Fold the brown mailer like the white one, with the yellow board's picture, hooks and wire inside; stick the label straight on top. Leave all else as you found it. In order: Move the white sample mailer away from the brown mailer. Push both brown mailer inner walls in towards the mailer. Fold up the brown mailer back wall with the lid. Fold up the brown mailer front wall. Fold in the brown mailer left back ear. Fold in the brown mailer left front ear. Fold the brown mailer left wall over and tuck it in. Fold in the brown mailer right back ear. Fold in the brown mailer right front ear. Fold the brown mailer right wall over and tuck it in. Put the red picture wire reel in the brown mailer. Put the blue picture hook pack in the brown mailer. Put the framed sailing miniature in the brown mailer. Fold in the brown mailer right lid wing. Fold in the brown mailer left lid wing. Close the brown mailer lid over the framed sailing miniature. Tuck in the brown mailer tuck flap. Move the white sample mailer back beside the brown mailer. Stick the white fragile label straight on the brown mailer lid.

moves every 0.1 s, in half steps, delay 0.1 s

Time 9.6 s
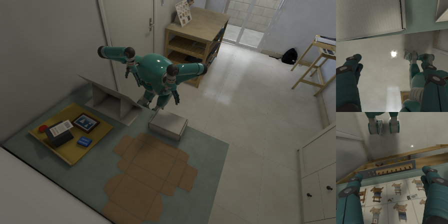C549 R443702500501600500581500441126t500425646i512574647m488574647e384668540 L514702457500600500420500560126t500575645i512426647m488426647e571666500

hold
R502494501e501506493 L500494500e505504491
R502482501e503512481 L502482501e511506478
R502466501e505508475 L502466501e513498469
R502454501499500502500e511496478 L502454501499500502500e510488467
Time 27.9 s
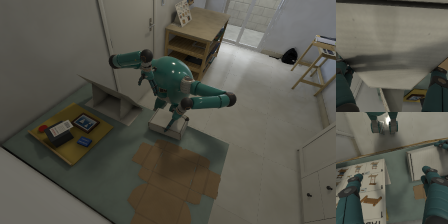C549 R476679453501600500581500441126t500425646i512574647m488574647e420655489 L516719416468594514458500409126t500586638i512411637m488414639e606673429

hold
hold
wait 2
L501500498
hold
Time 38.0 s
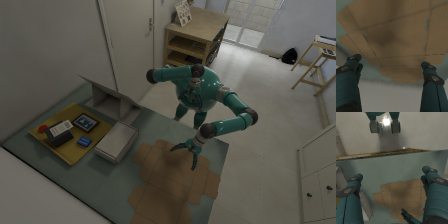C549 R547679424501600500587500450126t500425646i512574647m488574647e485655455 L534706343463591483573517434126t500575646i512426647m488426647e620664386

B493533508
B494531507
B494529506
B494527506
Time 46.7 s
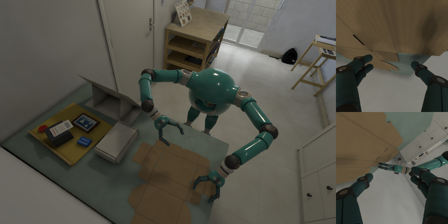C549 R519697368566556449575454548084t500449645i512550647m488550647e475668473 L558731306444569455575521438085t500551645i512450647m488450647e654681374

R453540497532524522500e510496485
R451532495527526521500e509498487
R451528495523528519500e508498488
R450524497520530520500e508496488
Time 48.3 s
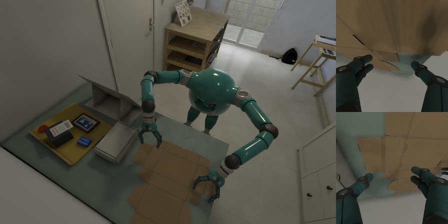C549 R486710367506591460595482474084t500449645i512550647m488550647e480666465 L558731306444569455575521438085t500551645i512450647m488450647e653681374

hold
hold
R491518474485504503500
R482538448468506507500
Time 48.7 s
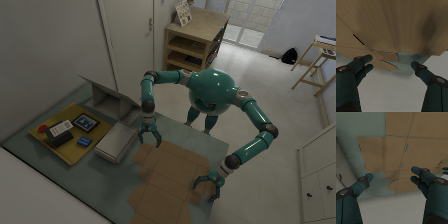C549 R485711365505590456595482474084t500449645i512550647m488550647e480667465 L558731306444569455575521438085t500551645i512450647m488450647e653681374

R478548436462508507500
R478544436462508507500
R479544438465506507500
R479546438469504505500
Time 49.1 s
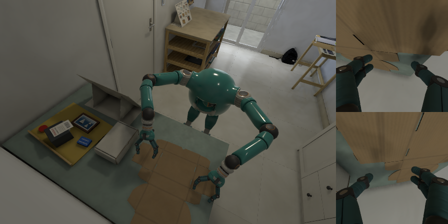C549 R480720353498577436594481473084t500449645i512550647m488550647e478673465 L558731306444569455575521438085t500551645i512450647m488450647e653681374

R480554446480504504500
R483558459 L500502500
R491544477 L499506502
R497526492 L497512503
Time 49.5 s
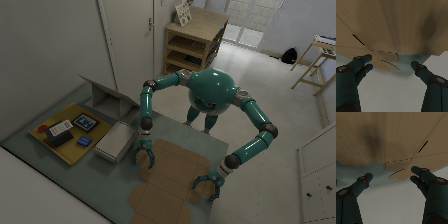C549 R476732342495569428594480474084t500449645i512550647m488550647e480683459 L558731306444569455575521438085t500551645i512450647m488450647e653681374

R498516499 L498514506
R500514500 L499514504
R500510500 L499512504500500500500
hold
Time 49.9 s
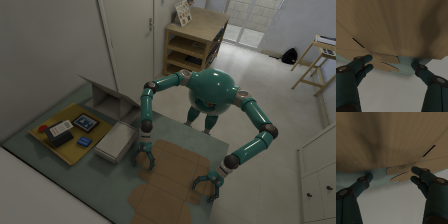C549 R476734342494569428594480474084t500449645i512550647m488550647e480684458 L558732307444569454575520437085t500552645i512450647m488450647e653681374

Lt500500501
Rt500499501 L500512500
R502508501 L502512501
R505508510 L505510510
R509508521 L509508521
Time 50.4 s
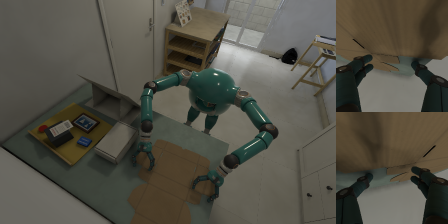C549 R476734342494569428594481474084t500449646i512550647m488550647e480684458 L558732307444569454575520437085t500552646i512450647m488450647e654681374

R514508533504500495500 L514508530506500500500
R517508538507498495500 L515508534508500497500
R519508542510498495500 L519508537510500495500
R522508548512500495500 L522508542511500493500
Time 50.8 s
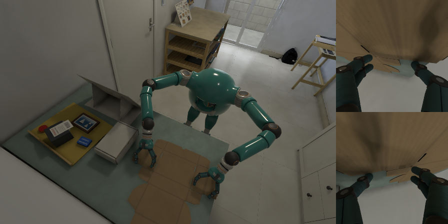C549 R479734348495570428595480474084t500448646i512550647m488550647e477681463 L560732313444570455575520437085t500552646i512450647m488450647e658679375

R525508553512500495500 L525506548511502493500
R527508557512498495500t500499499e486478532 L527506552511502493500
R529508562514498493500 L527506555514502493500
R532508564515498495500 L527506557515502492500
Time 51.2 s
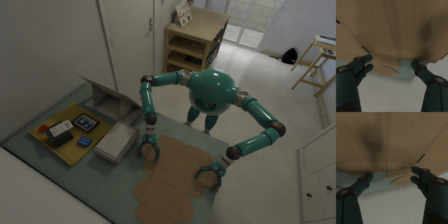C549 R484733358497575433595481474084t500449646i512550647m488550647e473677470 L565732322447575460575519437085t500551646i512450647m488450647e664677377

R534510568516498493500 L530508560513502490500t500500499e531482513
R534508571516498493500 L532508564513502490500
R534510574516498493500 L531506566515502492500
R536510572516498493500 L532506564515502492500
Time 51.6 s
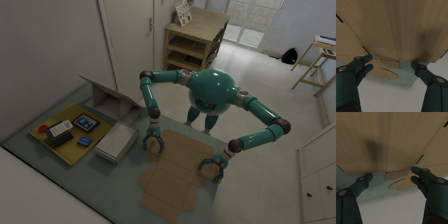C549 R492733374501581442595481474085t500448645i512550647m488550647e470673479 L572732336452582468575520437085t500551645i512450647m488450647e671673380

R536510572516498493500 L532506564515502492500
R536510575516498493500t500500501 L531506566515502492500
R536510575516498493500e494488532 L531506566513504490500t500501501
R536512572518498492500e495486530 L532506564513502490500
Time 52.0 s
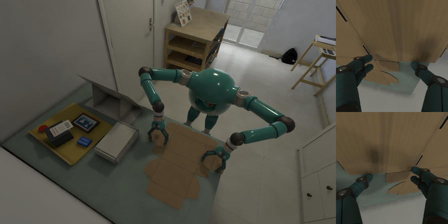C549 R498733387503586449595481474085t500448645i512550647m488550647e468671485 L578732348456586474575520437085t500551645i512450647m488450647e676672382

R535512570518498492500 L531506563515502492500
R532512570516498493500 L530508560515502492500
R531514566516498493500 L527508557513502490500
R529514562515500492500t500501501 L527508555512502492500
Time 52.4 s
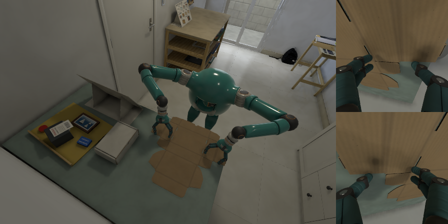C549 R505733401507590457595481475085t500448645i512550647m488550647e468669491 L585732361461590482575520437085t500552646i512450647m488450647e681670384

R529514559514500493500 L525508550512502495500e518494513
R527514555514500493500 L524508546512502495500e514492512
R524514549512500492500 L519508542511500493500
R519514542511500491500 L515508534510500495500
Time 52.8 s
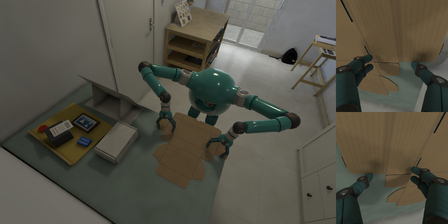C549 R511733412508593465595482475084t500448646i512550647m488550647e467668496 L590732371466593488575520437085t500552646i512450647m488450647e684668387

R511514528 L510508522
R505510512t500500499 L505504510t500499500
R498494499 L498488496
R492478485t500502500i500498500m500498500e505490494 L487470491504500501500
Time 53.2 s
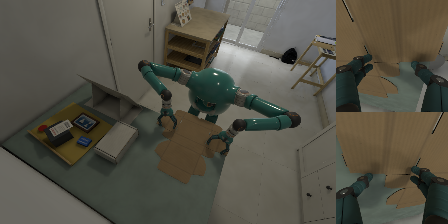C549 R513733417510594468595481475084t500449646i512550647m488550647e467668498 L592732376468594491575519437085t500552646i512450647m488450647e685668387

R480476462498504493500t500505500i500497500m500497500e505490488 L459470515504506501500
R469488444495506493500t500512500i500491500m500491500 L434486546504514501500
R462500436494506492500t500502500i500498500m500498500 L420494560503516503500
R462502436494504492500t500503500i500496500m500496500 L419496565502516501500
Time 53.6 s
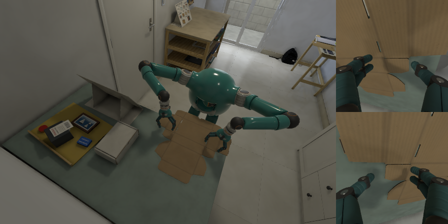C549 R509729410513594467593477472075t500454645i512547647m488547647e468667495 L584727380468594495572521434085t500551646i512450647m488450647e678666385

R465500436492504494500t500511499i500490499m500490499 L420494566503518500500e415482480
R465500436494506495500t500501498i500496495m500496495 L420494566504518501500
R464500435494506495500t500501499i500499500m500499500 L419496565503516503500
R464500435492506494500t500504499i500497500m500497500 L425496560503516503500
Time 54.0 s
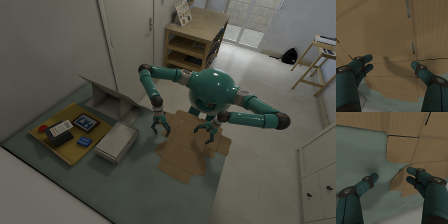C549 R501729394517591462591471470061t500460644i512538644m488538644e469670486 L565726396467594502562523425085t500551646i512450647m488450647e655662379

R462500436492506494500t500499496i500499495m500499495e509510465 L455498538502510501500
R464500438492506494500t500501493i500498493m500498493e511508462 L484498513
R465498436494504495500t500500493i500500493m500500493 L500500500
R465500436494504495500t500502494i500498493m500498493
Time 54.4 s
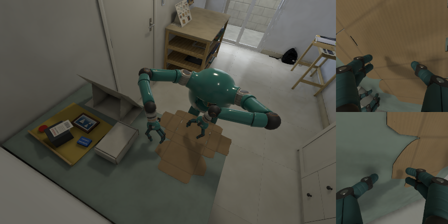C549 R494729382520588458588465468058t500461641i512537641m488537641e470672480 L556726403467594504558524422085t500551646i512450647m488450647e648662379

R464502435492506494500i500496493m500496493
R464502435492506494500t500501497i500496494m500496494
R462500436494506495500t500501497i500496496m500496496
R467498440494506495500t500502496
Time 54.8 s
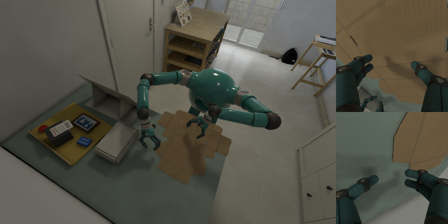C549 R486730368523586453585459467052t500464634i512533632m488533632e474677470 L557726402467594504558524422085t500551646i512450647m488450647e648662379

R479502463t500503496
Rt500504499i500498500m500498500
Rt500504501i500496499m500496499
Rt500500501i500501500m500501500
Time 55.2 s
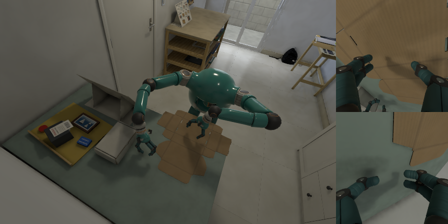C549 R481730359524584451583456466046t500467630i512530631m488530631e477680462 L557726402466594504558524422085t500551646i512450647m488450647e648662379

Rt500500499i500501500m500501500 B499500500
B491500500
R500498500 B476501501
B461501502
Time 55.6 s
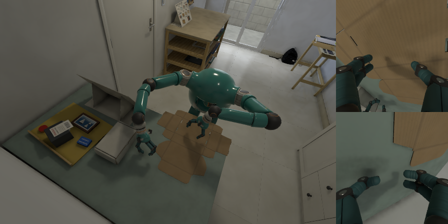C549 R482730361523584451583456465045t500468630i512530630m488530630e479680466 L557726404467594505558524422085t500551646i512450647m488450647e650662383

B450501502
B447502502
B451502502
B463501502
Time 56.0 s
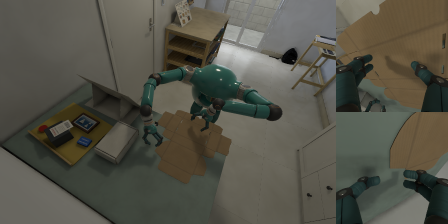C549 R492729377524584451583456466045t500468630i512530630m488530630e488680480 L567726420466594504558524422085t500551646i512450647m488450647e659662397

B478500501
hold
R497506495501500498500
hold
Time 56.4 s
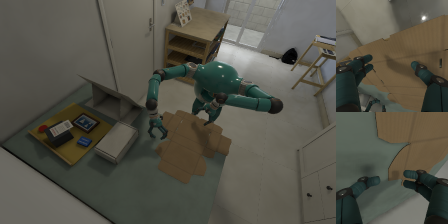C549 R498729387523584450584457466045t500468630i512530630m488530630e493680489 L573725430466594504558524422085t500551646i512450647m488450647e665662407

hold
hold
hold
hold
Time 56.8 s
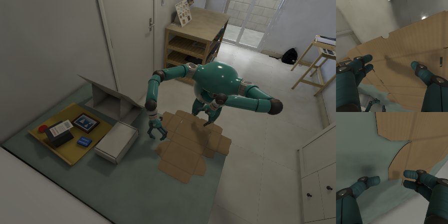C549 R498729386524584451583456466045t500468630i512530630m488530630e493680489 L573726429466594504558524422085t500551646i512450647m488450647e664662407

R507512495 L500510497
R515522492 L500518497
R519528487 L498522496
R517526486 L498522496
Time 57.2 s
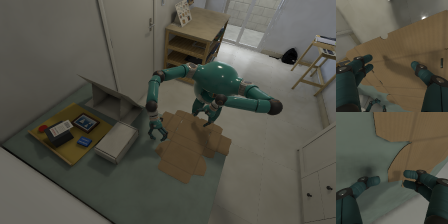C549 R499732385524584451583456466045t500468630i512530630m488530630e493681488 L573728429466594504558524422085t500551646i512450647m488450647e664663406

R512516492 L500518497
R508506497 L501512498
R507502498 L500508500
R510502495 L500508500t500501500
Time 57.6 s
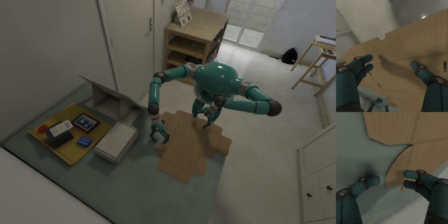C549 R502735383524584451583456466045t500468630i512530630m488530630e494682486 L573731428466594504558524422085t500551645i512450647m488450647e664665406

R522504487 L500506500
R538502480t500501500
R548502475
R546502476
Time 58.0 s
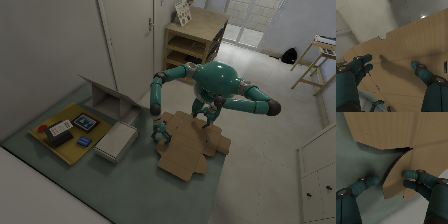C549 R506735381524584451583457466045t500468629i512530630m488530630e496682484 L573732429467594504558524422085t500551645i512450647m488450647e664665406

R527502486
R510502495
hold
hold
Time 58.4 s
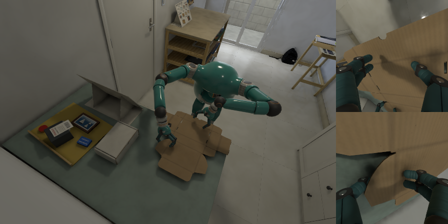C549 R513735378524584451583457466044t500469629i512530630m488530630e499682481 L573732429467594504558524422085t500551645i512450647m488450647e664665406

R501500498 L488482477489500509500
R501496498 L473464451477500520500
R501494498 L462472431463500531500
R501492498 L456496423455500538500
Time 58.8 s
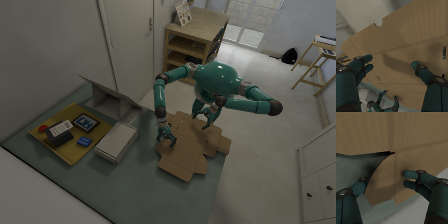C549 R513735377524584451583456466044t500469630i512530630m488530630e499682481 L568727421457590493556520420085t500552645i512450647m488450647e665664406

L457520424456502536500e505528491
L462532436464502530500e503548484
L479532463479502519500e499552486
L492526488491500508500e502542488
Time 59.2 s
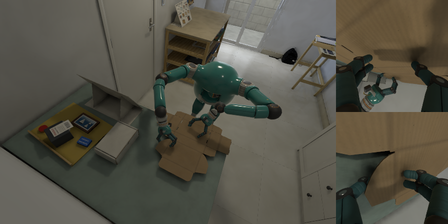C549 R513734377524584451583456466044t500469630i512530630m488530630e499681481 L559731407438573471551510415085t500552645i512450647m488450647e666670404

L501524498e498532493
R502494501498496496500t500500499 L502524501e504528493
R506484508492482485500 L502520501
R511470518485468474500
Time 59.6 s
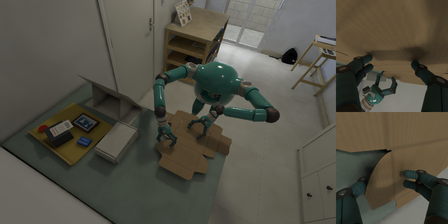C549 R514733378527582450583454469045t500468630i512530630m488530630e499682481 L559733406436570468551508414085t500552645i512450646m488450647e667677402

R518464526481460473500
R525462532477456478500
R530464536475454484500t500503499
R532468540474454491500
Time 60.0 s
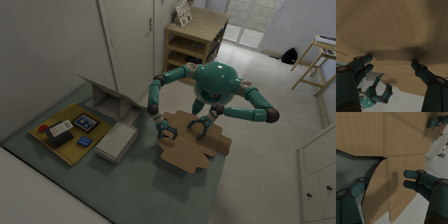C549 R519724385559565452577436507047t500466630i512530630m488530630e493689487 L559734406436570468551507414085t500552645i512450646m488450647e667677402

R536478544473454498500t500504499 Lt500500501
R539490547473454504500 Li500500501
R536500547470458511500t500505499
R535506545466462515500
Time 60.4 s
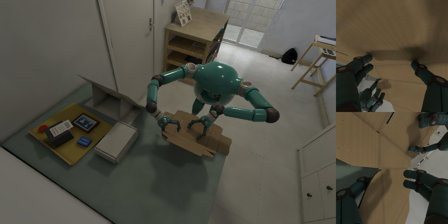C549 R526721393571558460570441540046t500466630i512530630m488530630e490692490 L559733406436570468551507414085t500552646i512449646m488450647e667677402

R532512546462464520500t500505499
R530514544461466522500
R526518541459468517500
R520518535457468516500
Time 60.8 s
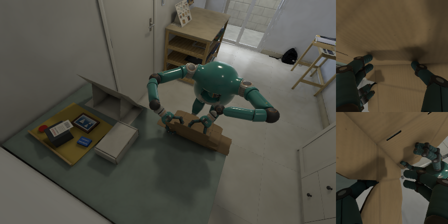C549 R532722403573557462563467571045t500468629i512530630m488530630e486695498 L559733406436570468551507414085t500552646i512450647m488450647e667677402

R517520536456470515500
R516522540456470512500t500504500
R517526548454472508500
R517526548456476502500t500504500 Li500499500
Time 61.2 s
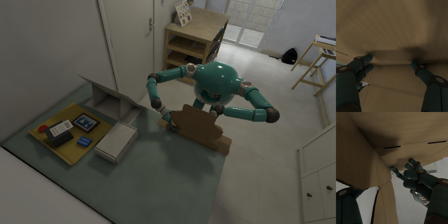C549 R536725411576550460546500589044t500469629i512530630m488530630e482701507 L559733406436570468551507414085t500552646i512450647m488450647e667677402

R511520533473486501500 Lt500500499
hold
hold
R498506499501500498500
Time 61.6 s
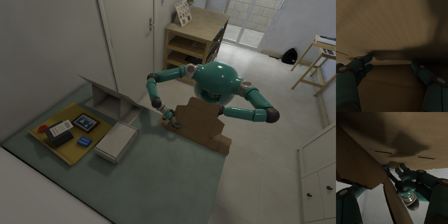C549 R538727417580544458538516591043t500469630i512530630m488530630e480706514 L559734406436570469550508414085t500552645i512449646m488450647e667677402

Rt500502500 Lt500500501
hold
R497504495506502500500
R482496472526514494500
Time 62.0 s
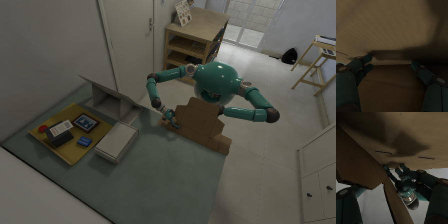C549 R538727417580544459539515591043t500470630i512530630m488530630e480706514 L559733406436570468551508414085t500552645i512449647m488450647e667677402

R462486449546524489500t500501499
R444484452549526492500
R434488470541522498500t500499500 L503514500
R424488493530516505500 L514490496e521508500
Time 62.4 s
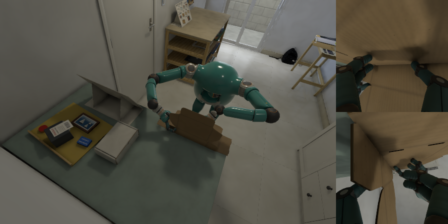C549 R529725409576551461552487585043t500470630i512530630m488530630e482702506 L559733406436570468551507414085t500551645i512449647m488450647e667677402

R423484510521510513500e498458499 L528464492505502497500t500496500i500504500m500504500e539496504
R424478524516506519500t500499500 L530454489502518488500t500489494i500512494m500512492
R433474535510502522500t500498499i500502500m500502500 L526466491500534479500t500489492i500512493m500512491
R475480557504500527500 L519488490501546474500t500492492i500513486m500514485
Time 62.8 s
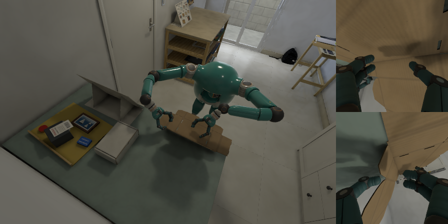C549 R513721412568564465559480578044t500469630i512530630m488530630e482693505 L564727404438574475544506410069t500544643i512457644m488458643e673675403

R519480579497496534500t500498500i500503501m500503501 L515498489501552472500t500495493i500510488m500505493
R544478596493496539500t500498502i500502502m500502502 L513500490500554469500t500496495i500504493m500504494
R550476598493496539500t500497503i500503504m500503504 L512500495499556467500i500502497m500502498
R562486587492494540500t500497503 L511502493499556467500i500501499
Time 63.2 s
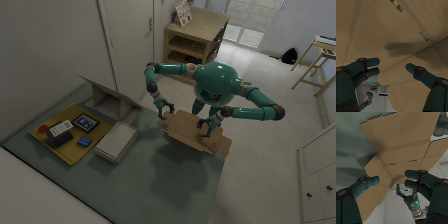C549 R517716432547580463561500580051t500466631i512534633m488534633e478682526 L568726402453588498503500400051t500536634i512468631m488468632e671672404

R578496572492494543500i500503504m500503504 L512504492499556467500t500499498
R595504555491494542500t500498503 L512506492500556466500t500498496m500501499
R606512543489494543500i500502503m500502503 L511510491499554467500t500496497
R609518538489494543500t500497504i500502503m500502503e514478428 L503530487498540477500t500494500i500505499m500504499
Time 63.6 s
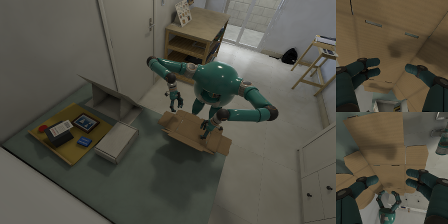C549 R533717443525588459555522581056t500463634i512537636m488537636e479677530 L571727401474596511468503405048t500534630i512469631m488469631e663673403

R608518534489496541500i500502503m500502503 L499550486500522487500t500500501i500501500m500501500
R584516522491498529500t500498502 L499546489500508494500t500498499i500503499m500503499
R557516507496500517500t500499501 L500524494t500501498i500498500m500498500
R543518499498500512500 L498512499t500500499
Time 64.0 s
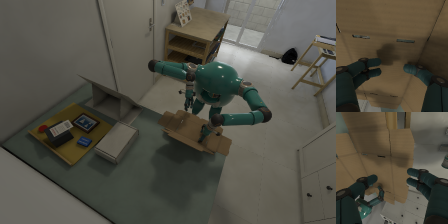C549 R553721448501588453544542579061t500460638i512539639m488539639e485673508 L571736399485598514454506411042t500531630i512472630m488472630e654677402

R543520499498498512500t500499501e527544413 L499510502
R548524493e536594396 L500512500e500498500
R561542478500500503500e550588395 L500518500
R563554469 L500520500
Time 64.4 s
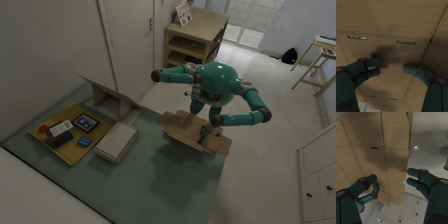C549 R564727446497588452541545579062t500459639i512539640m488539640e493686487 L571738399485598514455505411045t500531629i512470630m488469630e655677402

R539550478 Lt500501501i500500501
R511546491
R497544497 Li500500502
R498540499 Lt500501502
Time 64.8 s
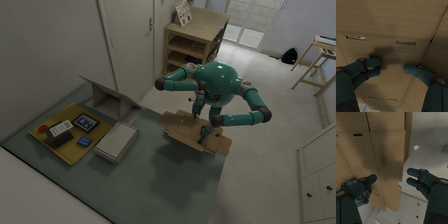C549 R569736444496588452541545579062t500459639i512539640m488539640e497692481 L571738399484598513455505411045t500531628i512470629m488469630e654677402

R500522497 Li500500503
hold
R498500499 Lt500501502
Lt500501502i500499503
hold
Lt500501503
